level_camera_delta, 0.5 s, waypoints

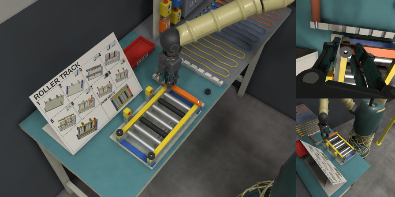R 84 1058 844, 0 100 0, 66 0 -75, 34. Base. Camera 1151, 0 82 58, 100 0 0

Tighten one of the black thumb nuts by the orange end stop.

R500500500500384500500 B499500500
